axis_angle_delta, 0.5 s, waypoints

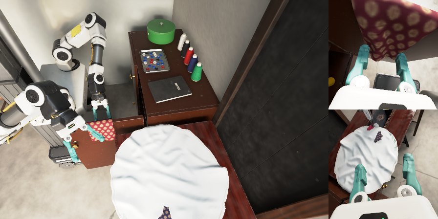R 270 -570 1022, 48 -65 -59, -82 -58 -2, 72. L 259 -267 753, 3 -76 -65, -100 0 -4, 52. Camera 407 -833 1514, 18 58 -79, 97 -22 7

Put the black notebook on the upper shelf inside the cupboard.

right position: 0.0 0.0 0.0
left position: 0.3 1.9 1.0; rotation: 0.09 0.50 0.86 2.9; gripper: 7.2
